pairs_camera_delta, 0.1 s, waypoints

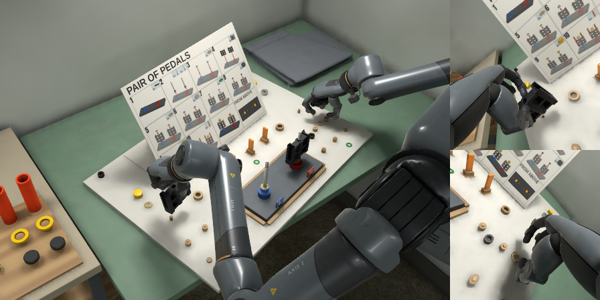R 292 -106 1524, -1 71 70, -86 -36 35, 17, tips 17 23 108, 26 70 109, 6 43 75, -13 40 67. L -129 96 1216, -2 71 71, 74 48 -47, 7, tips 17 -29 108, 25 -59 109, 6 -45 63, -13 -42 57. Base. Camera 1045, 0 -71 -71

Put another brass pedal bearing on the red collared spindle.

R: position x=+0 y=+22 z=+23 rotation rx=+0.1 ry=-0.1 rz=+0.1 thumb thumb_x=+0 thumb_y=+0 thumb_z=+0 index index_x=+0 index_y=-1 index_z=+0 middle middle_x=+0 middle_y=+0 middle_z=+0 ring ring_x=+0 ring_y=+0 ring_z=+0 | L: position x=+69 y=-70 z=+2 rotation rx=-1.0 ry=+0.1 rz=+3.8 grip=-7 thumb thumb_x=+2 thumb_y=-7 thumb_z=-3 index index_x=-1 index_y=+7 index_z=-4 middle middle_x=+0 middle_y=+0 middle_z=+0 ring ring_x=+0 ring_y=+2 ring_z=+2
